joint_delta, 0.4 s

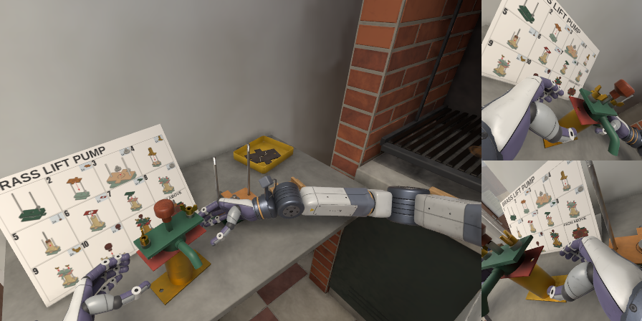R joints 52 29 -65 98 -130 27 -96, 584 87 80, -8 92 -39, 100 8 0, 67, tips 15 10 125, 21 91 126, 4 92 125, -13 94 122, -28 95 107. L joints 5 43 8 104 101 -49 31, 549 274 117, 15 -97 -20, -99 -16 0, 71, tips 15 -6 124, 21 -90 125, 4 -93 125, -13 -91 122, -27 -92 108. Torso joints 586. Base. Camera 156 277 592, 68 -48 -55, -59 -81 -3

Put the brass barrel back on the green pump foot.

R431416526456402479524512t500490499i500502499m500501500r500500500l500500500 L490422448515446579505503t500503500m500501500r500500499l500500500 B500500500
